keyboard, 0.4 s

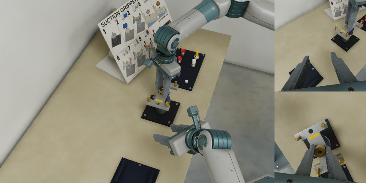R 105 1066 964, 0 100 0, -55 0 83, 29. L 97 969 689, -41 68 61, 83 0 56, 58. Base. Camera 2062, 0 75 67, 100 -1 0

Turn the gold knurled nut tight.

R> w1 e48 x29
